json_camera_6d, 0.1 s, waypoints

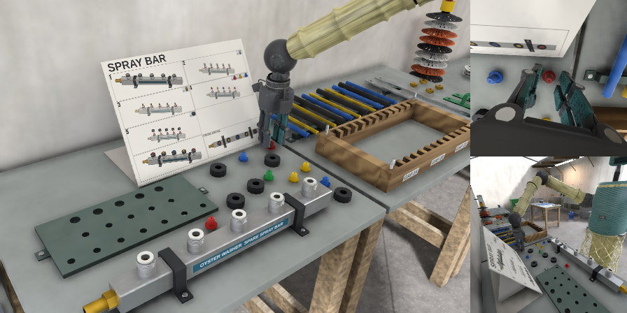R 103 -56 1206, -5 85 52, 90 -18 39, 34. Base. Camera 613, 6 -85 -52
{"arm": {"position": [0.103, -0.056, 1.206], "rotation": [-0.423, -0.490, 0.762, 0.904, -0.177, 0.388], "gripper": 0.034}, "base": [0.000, 0.000, 0.000]}

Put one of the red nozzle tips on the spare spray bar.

{"arm": {"position": [0.102, -0.050, 1.210], "rotation": [-0.423, -0.491, 0.762, 0.904, -0.176, 0.389], "gripper": 0.034}, "base": [0.000, 0.000, 0.000]}
